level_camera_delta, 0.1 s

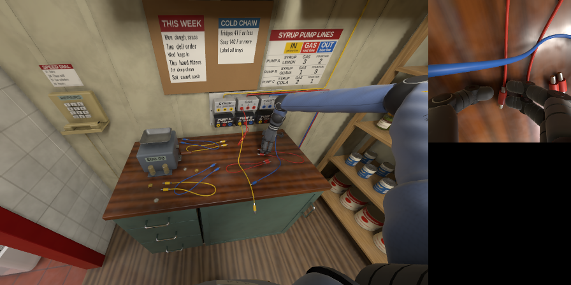R 341 700 729, -15 99 -4, -17 -7 -98, 21, tips 0 -22 159, 15 21 160, -15 21 160. Base. Camera 1606, 0 65 76, 100 0 0

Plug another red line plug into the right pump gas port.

R501502500501501500499t500499500i500500500m500500500 B500500500
